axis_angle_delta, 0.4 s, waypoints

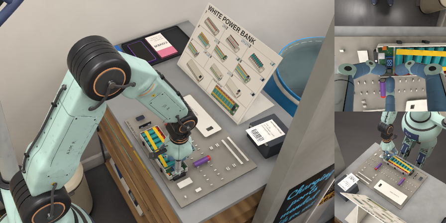R 388 46 56, 1 7 -100, 47 88 6, 19, tips 0 -18 132, 15 9 132, -15 9 132. Base. Camera 40 -531 1062, 32 59 -74, 88 -48 0

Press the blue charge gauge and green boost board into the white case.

position: 0.0 0.0 -0.6; rotation: 0.00 0.00 -1.00 0.5; gripper: 1.9; thumb: 0.0 0.0 0.0; index: 0.0 0.0 0.0; middle: 0.0 0.0 0.0
base: 0.0 0.0 0.0
